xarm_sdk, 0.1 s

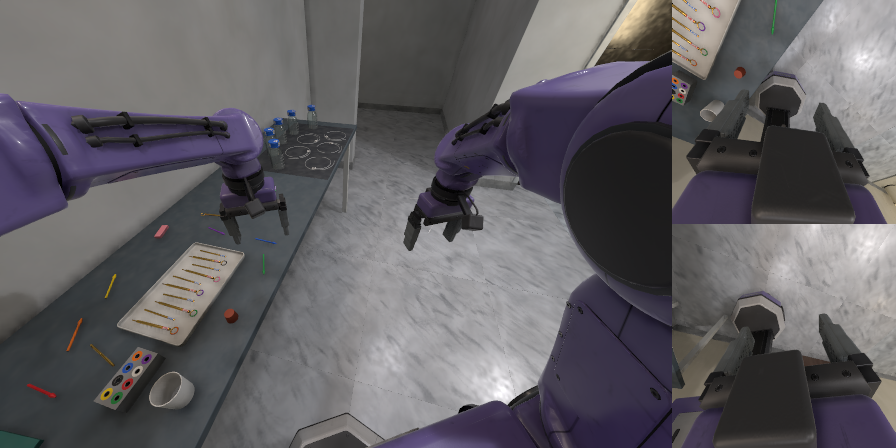R 419 -322 1023, -1 0 -100, 0 -100 0, 94. L 515 46 1048, 0 0 -100, 0 -100 0, 94. Base. Head -15 43. Camera 136 -22 1406, 70 -19 -69, -26 -97 0
right.set_servo_cartesian([418.7, -322.3, 1023.1, -179.9, 0.3, 0.0])
right.set_gripper_position(850)
left.set_servo_cartesian([515.5, 46.0, 1047.7, -179.9, 0.3, 0.0])
left.set_gripper_position(850)
base.move(0.0, 0.0, 0.0)
head.move(-15.1, 43.4)

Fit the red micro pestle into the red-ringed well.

right.set_servo_cartesian([415.9, -322.0, 1024.9, -180.0, 0.0, 0.0])
left.set_servo_cartesian([511.9, 46.5, 1050.4, -180.0, -0.1, 0.0])
base.move(0.1, 0.0, 0.1)
